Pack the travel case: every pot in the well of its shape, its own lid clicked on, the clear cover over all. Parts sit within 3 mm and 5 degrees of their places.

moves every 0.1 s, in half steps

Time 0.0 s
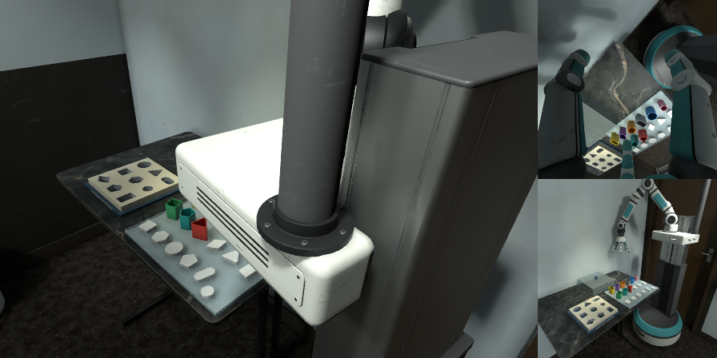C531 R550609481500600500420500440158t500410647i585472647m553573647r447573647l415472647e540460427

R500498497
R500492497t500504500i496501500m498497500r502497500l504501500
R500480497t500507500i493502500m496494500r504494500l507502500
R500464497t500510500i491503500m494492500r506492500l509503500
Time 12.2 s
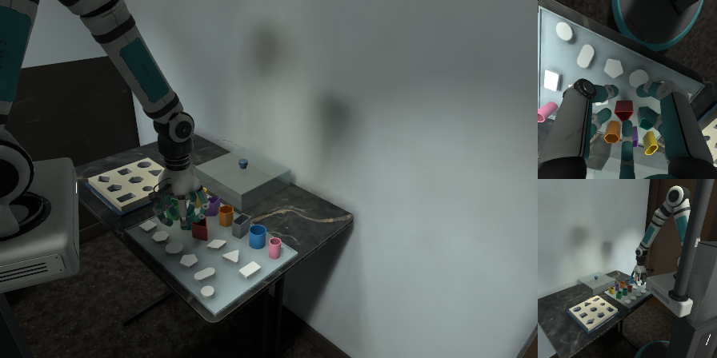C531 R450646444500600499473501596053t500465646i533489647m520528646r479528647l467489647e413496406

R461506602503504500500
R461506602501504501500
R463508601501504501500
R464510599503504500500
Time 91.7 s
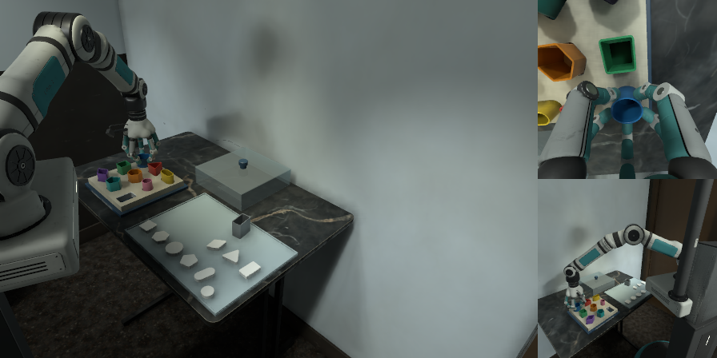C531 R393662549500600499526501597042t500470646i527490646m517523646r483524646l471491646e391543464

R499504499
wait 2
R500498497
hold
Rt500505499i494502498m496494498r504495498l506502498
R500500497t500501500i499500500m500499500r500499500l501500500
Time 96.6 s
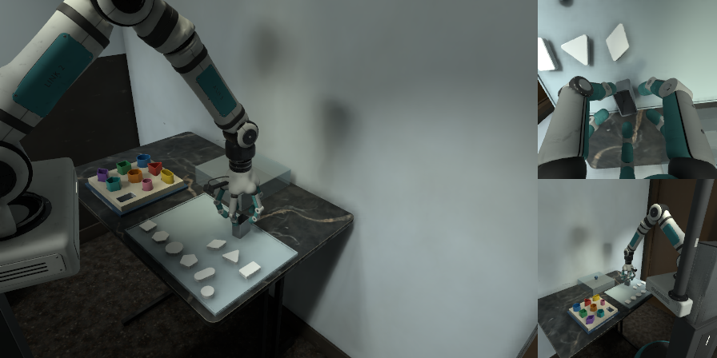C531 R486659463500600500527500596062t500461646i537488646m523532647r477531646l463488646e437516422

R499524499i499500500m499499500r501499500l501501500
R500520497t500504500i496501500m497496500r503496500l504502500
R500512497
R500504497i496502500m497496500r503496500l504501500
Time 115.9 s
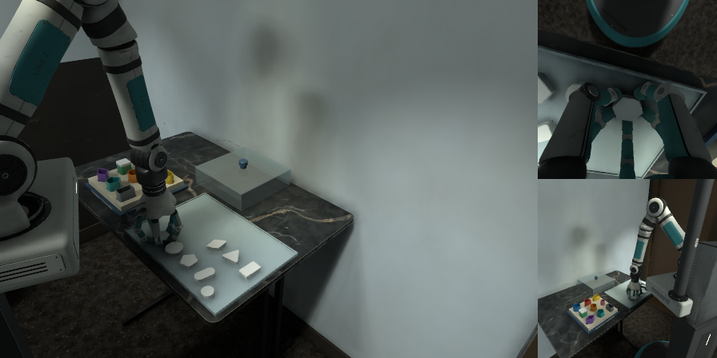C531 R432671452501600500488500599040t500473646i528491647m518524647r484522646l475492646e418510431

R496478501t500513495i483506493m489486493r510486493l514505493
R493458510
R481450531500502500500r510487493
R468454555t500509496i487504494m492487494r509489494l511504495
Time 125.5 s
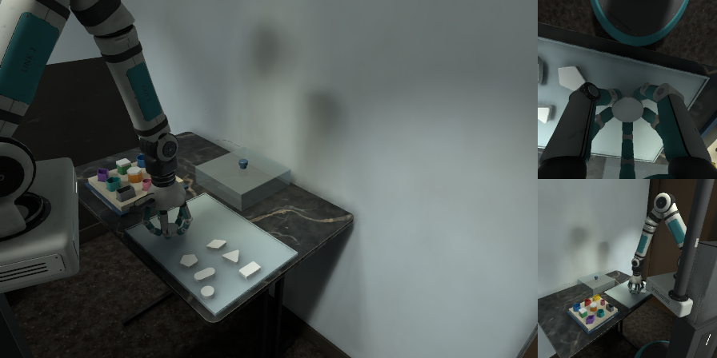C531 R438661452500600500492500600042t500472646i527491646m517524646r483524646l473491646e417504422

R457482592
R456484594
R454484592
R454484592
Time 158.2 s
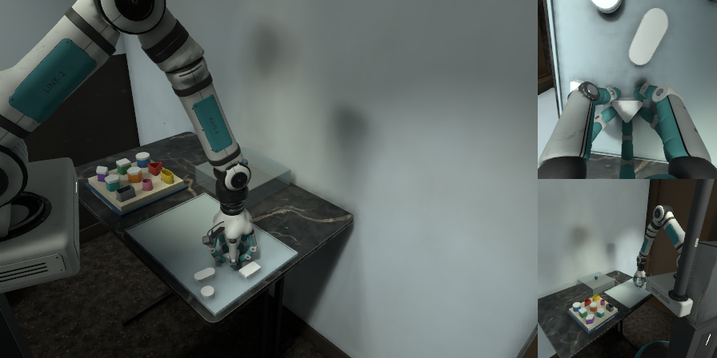C531 R483671435500600500491500600045t500470647i527491647m517523646r480527647l476492647e444517413

Rt500499500m497496500l505502500
Rl505502500
Rm497496500l503501500
Rm497496500l500500499
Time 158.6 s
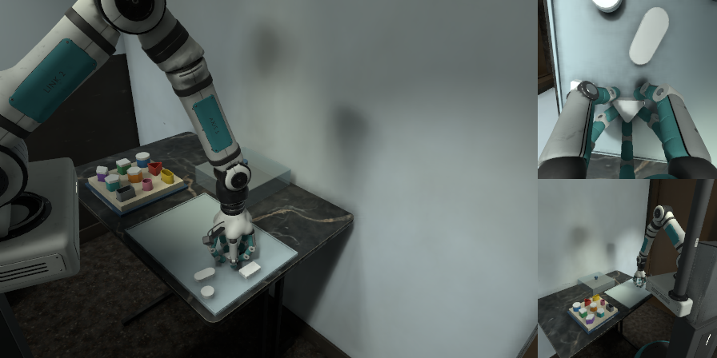C531 R483671435500600500491500600043t500469647i528491647m514519647r480527647l480494647e444517413

Rm497496500
R499496499t500502499i496501498m499498498r502498499l504501498
R496478501t500507498i491504496m496494496r506493497l511503496
R492460509500502500500t500510496i486505494m492489493r509488495l516505493
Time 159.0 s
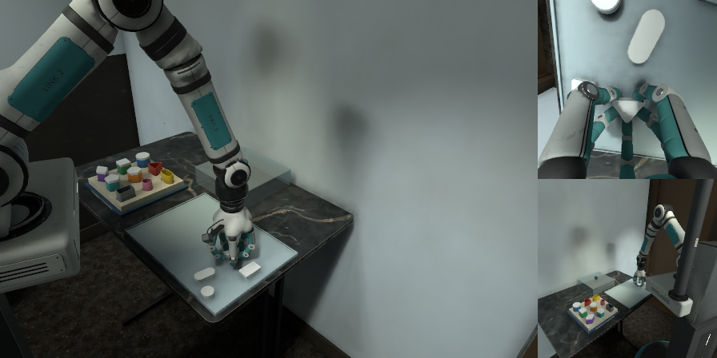C531 R483669436500600500491500600039t500471646i526491646m513518646r481526646l480494646e443516413

R476454530500504500500t500510496i485506494m491488493r509488494l516505492
R460460553500504500500
R444470571500504500500r508488494
R437478581501506501500i487507493
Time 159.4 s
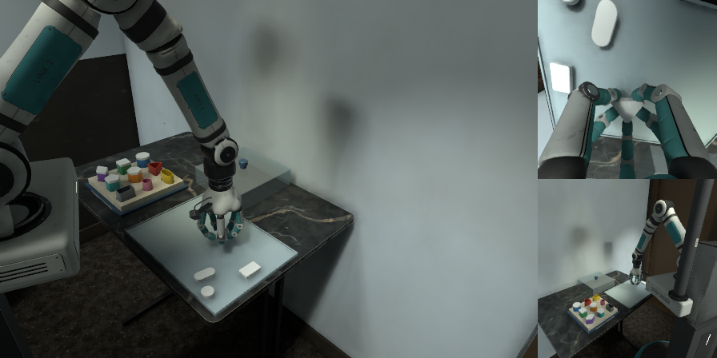C531 R473661448500600499494501600038t500472646i524491646m512517646r482525646l481494646e434510416

R434482584501506501500
R436484586501506501500
R433484586501506501500
R433486586501506501500
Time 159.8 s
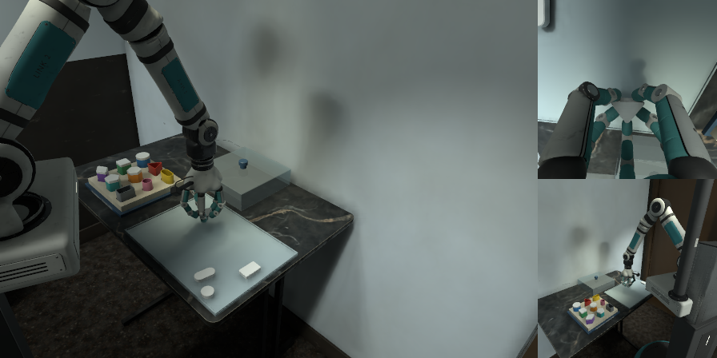C531 R459658467500600500499500600038t500472646i524491646m512517646r481525646l481494646e425509424

R433486586501506501500
R433486586
R433484586501504499500i488507494m493488493l516505491
R433484586501506499500
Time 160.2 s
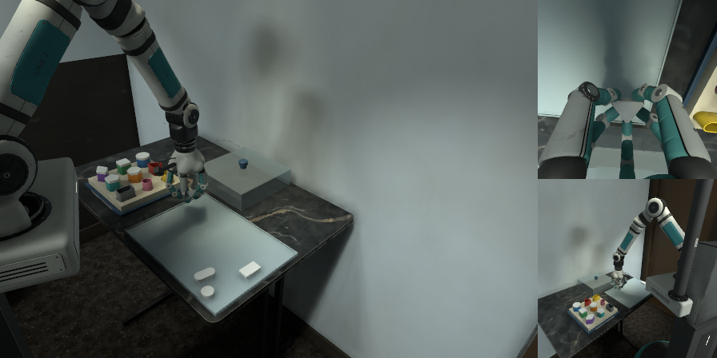C531 R445655486501600499503500600038t500472646i524491646m512517646r481525646l481494646e417510432

R434484584501506501500
R436484586501506501500
R436484586501506501500
R433484586501506501500i488508493m492489493
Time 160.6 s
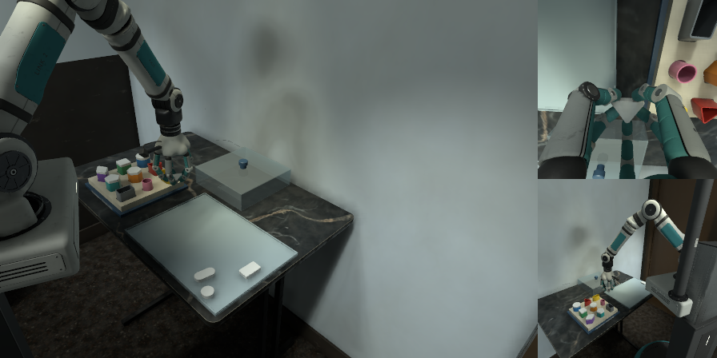C531 R431652505500600499507501600038t500472646i525491646m512517646r481525646l481494646e409513439

R433486586501506501500
R433486586501504501500
R436486583501504501500
R439488580501506501500
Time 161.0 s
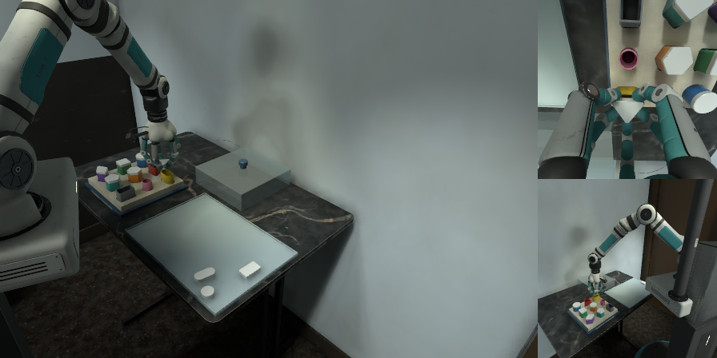C531 R417650523500600500511500599038t500472646i525491646m512517646r481525646l481494646e402519447

R443494573
R451504561501504499500
R467516543501504499500
R478524526i488509494m493489494l517504491
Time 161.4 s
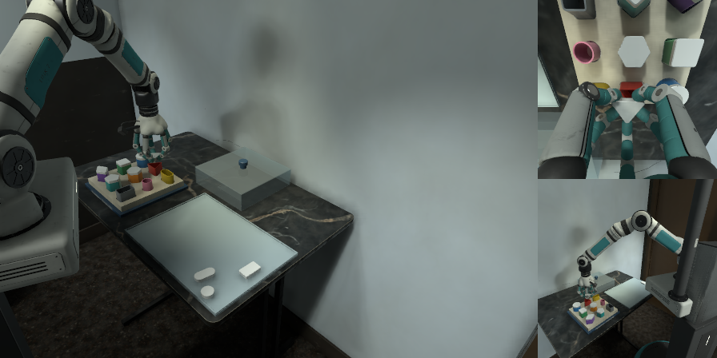C531 R408652535501600499514501599038t500472646i525491646m512517646r481525646l481494646e398527454

R490522510
R496516501
R500508500
R500502497501500501500
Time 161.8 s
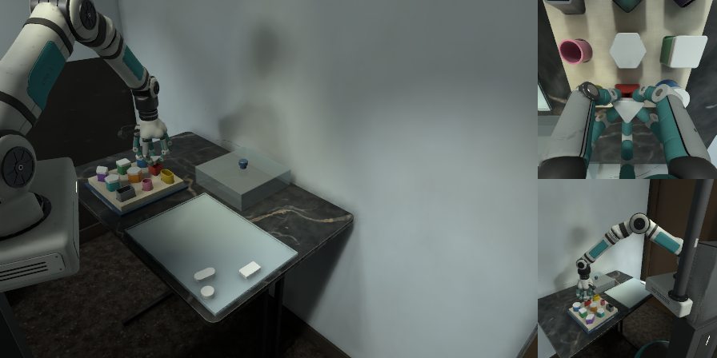C531 R407656536500600500514500599038t500472646i525491646m512518646r481525646l481494646e397530456

R500500497
hold
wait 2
R499498496
R499502496500496500500
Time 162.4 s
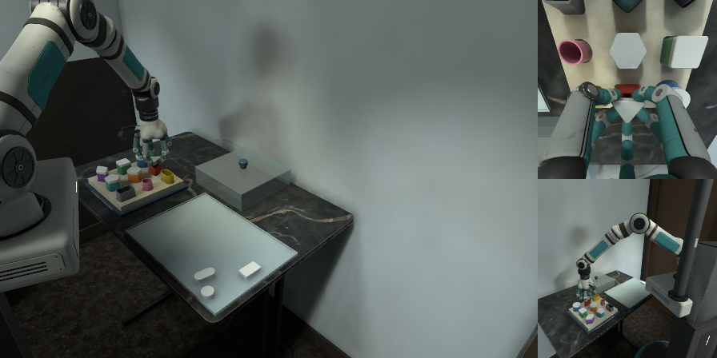C531 R407656536500600500514500599038t500472646i525491646m512518646r481525646l481494646e397530456

R499506496500494500500
R499506496
R499506499
R499506499
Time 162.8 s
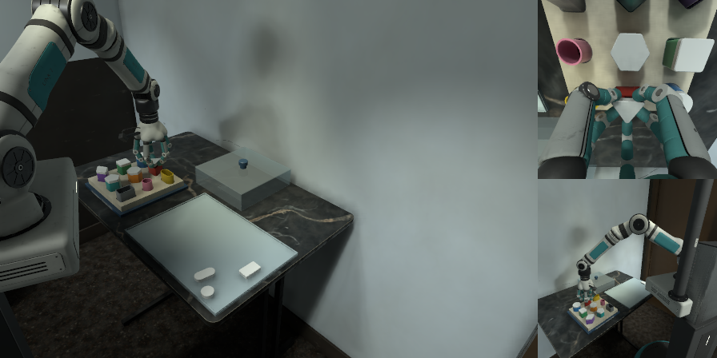C531 R407658536500600500512500599038t500472646i525491646m512518646r481525646l481494646e397531457

R499508499
R500506497500500500500
R500506497i488509494m494488494r509488494l517505490
R500506497
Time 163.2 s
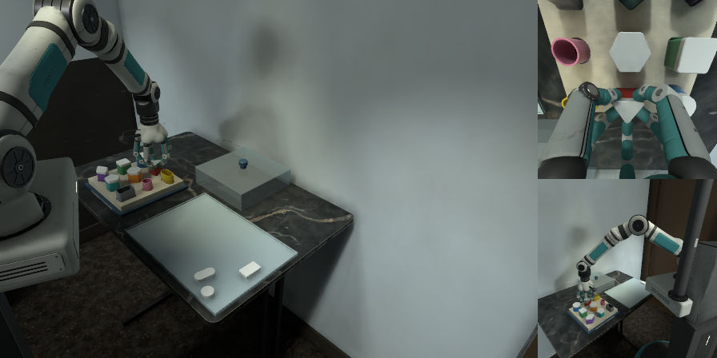C531 R407659536500600500512500599038t500472646i525491646m512517646r482525646l481494646e398532457

R500508497
R500512497
R500512497
R499512496
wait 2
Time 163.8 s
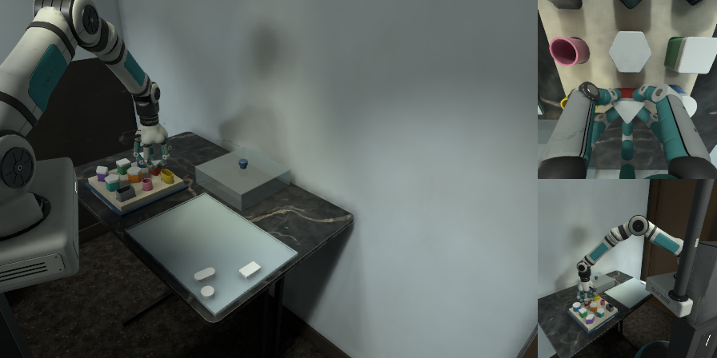C531 R407660536500600500512500599037t500472646i525491646m513517646r482525646l481495646e398532458

R500504497t500504498i494505497m496494497r504494497l509502496
R500500497t500499500i499500500m500499500r500499500l501500500
R499498496i501500500m500501500r500501500l499500500
R499500496m501501500
Rt500499500i501501500r500501500
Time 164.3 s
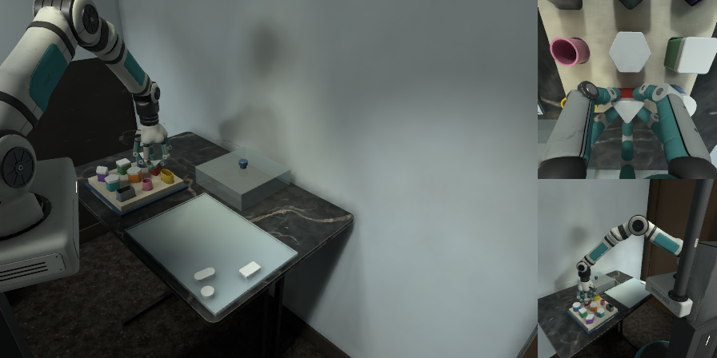C531 R407660536500600500512500599041t500470646i526490646m513519646r481527646l479494646e398532457

R500496497i501500500m501501500r499501500l500500499
R500476497t500495500i505499500m503504500r497504500l495498500
R500456494500498500500t500492500i509498500m508510500r495506500l488495500
R508450480500492500500t500494500i507499500r496505500l486495500
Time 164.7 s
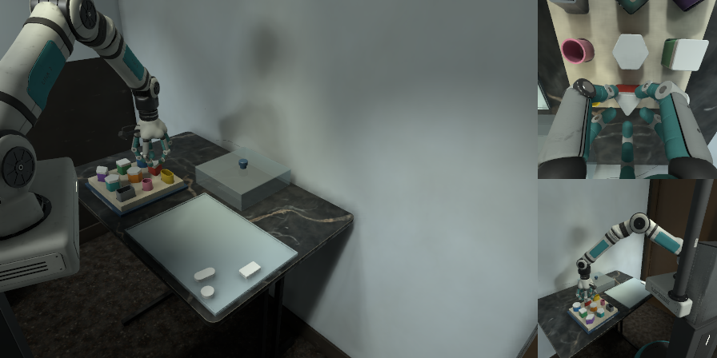C531 R407654536500600500510500599054t500464646i532489646m518525646r478531646l472491646e397529456

R518458459499488499500t500499500i502500500m504505500r499500500l492497500
R532474433499484499500t500498500i502499500m503504500r499501500l494498500
R543488413500480500500t500499500
R547498403500478500500r500501500
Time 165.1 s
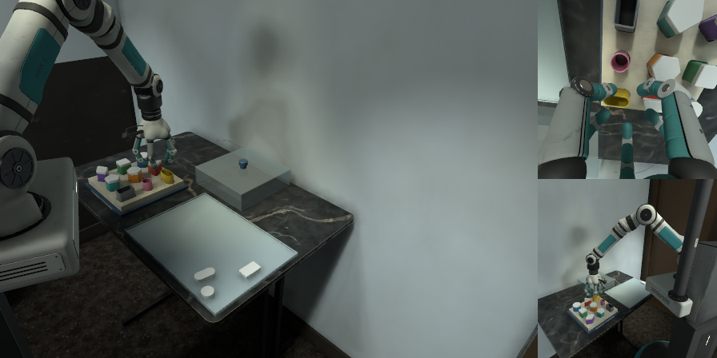C531 R415650521500600500497500600061t500462646i535488646m522530646r476532646l465489646e400519448

R548502402500476500500i501500500r501499500
R550504400500476500500
R550504400500476500500r501498500
R548504399500476500500
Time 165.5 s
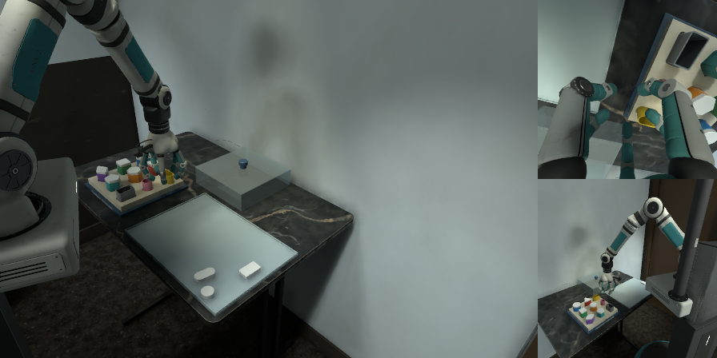C531 R426651500500600500479499598060t500462646i536488646m522530646r477531646l464489646e405511438

R547504401499476499500
R547506401499478499500
R550506400499478499500
R550504400500476500500
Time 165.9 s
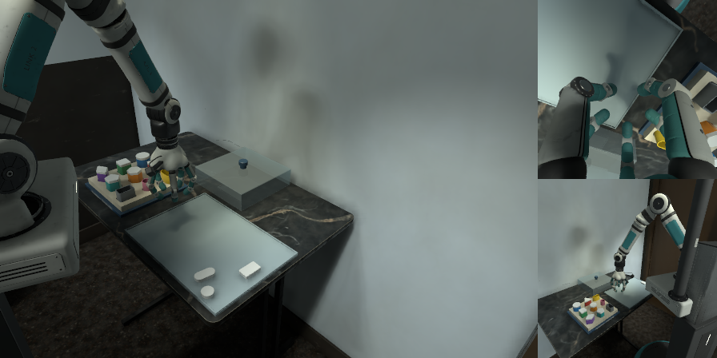C531 R436652479500600500463500593060t500462646i536488646m522530646r478531646l464489646e410506429

R547504401500476500500
R547504401499476499500
R548506399499476499500
R550506400499476499500
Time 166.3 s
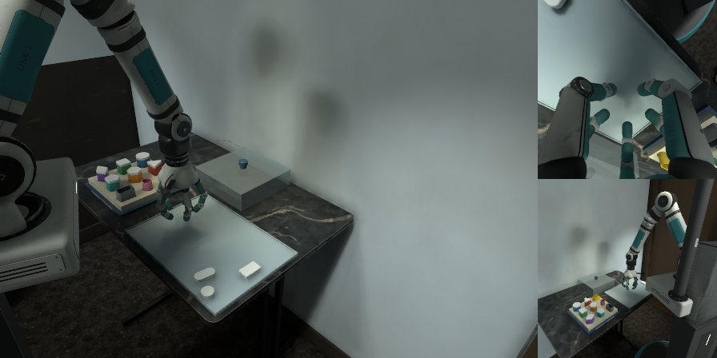C531 R447654458500600501447499585060t500462646i536488646m522530646r478531646l464489646e416502419

R550506400499478499500
R548504402499478499500
R548504402499476499500
R547506401499476499500
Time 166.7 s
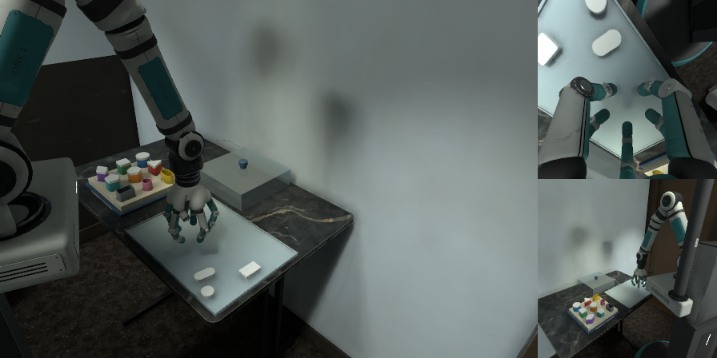C531 R458655437500600500433499574060t500462646i536488646m522530646r478531646l464489646e422501410

R546508405499478499500
R542514418499480499500
R535520430499482499500
R524528450499486499500
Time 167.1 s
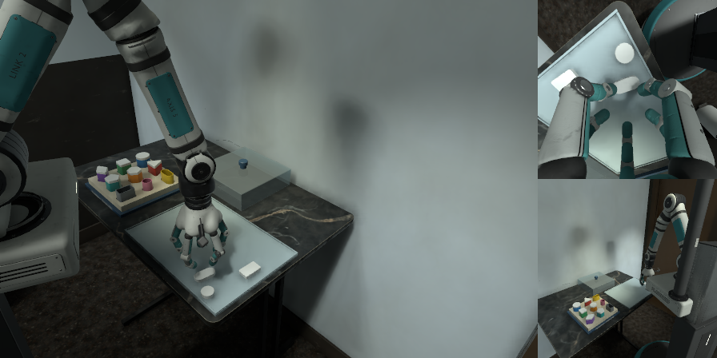C531 R466659421500600500423500564060t500462646i536488646m522530646r478531646l464489646e429502403

R515530470499490499500
R507526487
R501518496
R499508499500500500500
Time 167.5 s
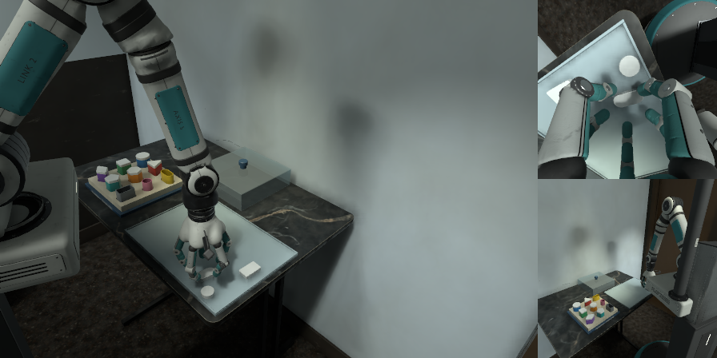C531 R467664418500600500421500561060t500462646i536488646m522530646r478531646l464489646e435506403

R499504499
hold
hold
hold
R500506497
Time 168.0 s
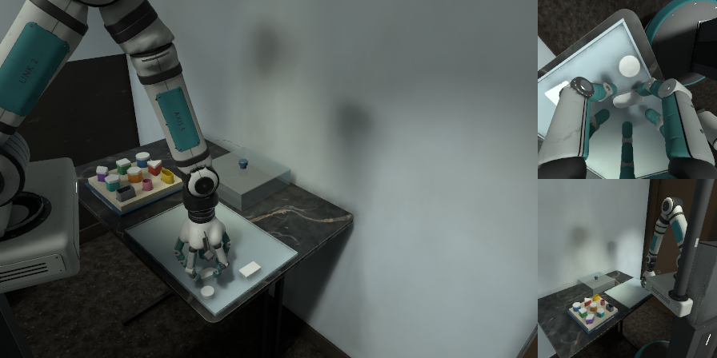C531 R467665418500600500421500561060t500462646i536488646m522530646r478531646l464489646e436506404

R500516497501500499500
R499524499
R499526499i499501500m499499500
R499520499t500504500i496502500m497497500r502497500l504501500
